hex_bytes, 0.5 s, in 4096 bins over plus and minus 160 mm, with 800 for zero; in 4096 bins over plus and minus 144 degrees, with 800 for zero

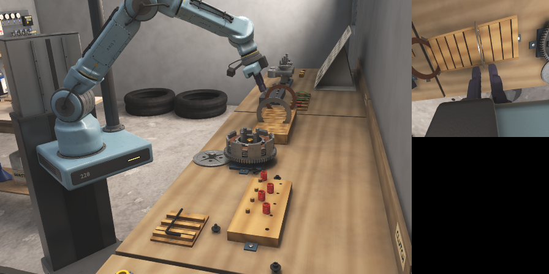R 176 300 1251, 36 93 -12, -32 0 -95, 14. Base. Camera 460, -2 35 94, 100 5 0

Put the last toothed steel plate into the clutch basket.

7F1805934800800800CE2800800800
